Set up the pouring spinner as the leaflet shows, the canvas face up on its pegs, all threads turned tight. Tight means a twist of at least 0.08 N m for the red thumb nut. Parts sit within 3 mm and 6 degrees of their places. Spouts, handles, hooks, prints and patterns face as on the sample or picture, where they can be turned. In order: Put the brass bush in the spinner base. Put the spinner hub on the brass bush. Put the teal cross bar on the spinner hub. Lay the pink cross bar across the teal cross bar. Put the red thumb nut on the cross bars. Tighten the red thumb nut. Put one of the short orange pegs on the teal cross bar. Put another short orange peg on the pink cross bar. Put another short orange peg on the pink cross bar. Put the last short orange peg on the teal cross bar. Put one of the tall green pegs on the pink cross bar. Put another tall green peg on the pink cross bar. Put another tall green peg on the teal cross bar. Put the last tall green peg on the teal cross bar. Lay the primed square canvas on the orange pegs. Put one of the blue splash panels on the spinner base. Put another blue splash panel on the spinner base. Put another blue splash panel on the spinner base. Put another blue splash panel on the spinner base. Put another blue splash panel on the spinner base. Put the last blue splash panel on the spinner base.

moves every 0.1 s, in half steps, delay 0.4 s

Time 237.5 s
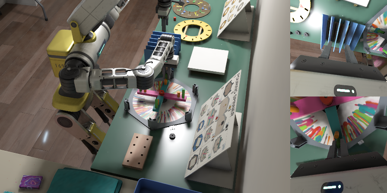C544 R511790579498599490404501528012e485732518 L513752638500600500471501404041e468719690

R500520500506500499500
R498508499508500499500
R500496497511500499500
R500484497511500499500
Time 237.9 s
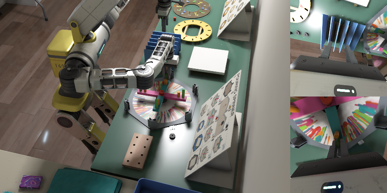C544 R511790579498599490404501528012e485732518 L513752638500600500472500404041e468719690

R500480497510500497500
R500478497508500499500
R498486499506500499500
hold
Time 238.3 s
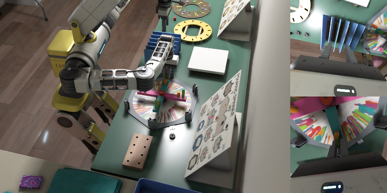C544 R511788578499600495404500528012e485732515 L513752638500600500472500404041e468719690

hold
hold
R502508501496500502500
R502516501492502501500
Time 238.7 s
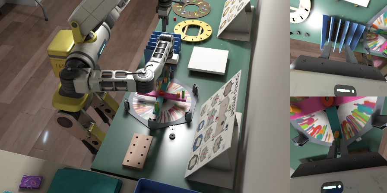C544 R511785578500600500404500528012e485731511 L513752638500600500472500404041e468719690

R500524503490502503500
R502530501490500503500
R502530501490500503500
R502528501
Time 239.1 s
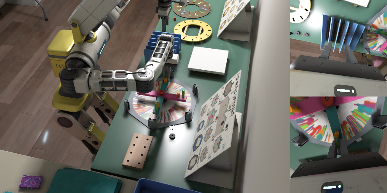C544 R511786578499600498404500528012e485731511 L513752638500600500471500404041e468719690

R500528500
R500524500
R501512498504500501500
R500500497508500499500
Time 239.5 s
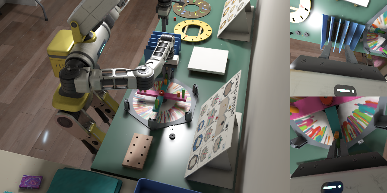C544 R511789579498600491404501529012e485732517 L513752638500600500471500404041e468719690

R500492497510500497500
R500486497510500497520
R500488497
R498494499503500500500
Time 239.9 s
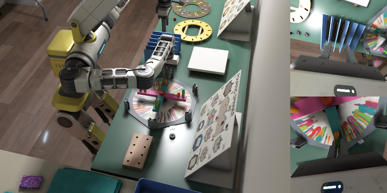C544 R511789579498600492404500529012e485732517 L513752638500600500472500404041e468719690

hold
R500498500
R503488500
R502474501
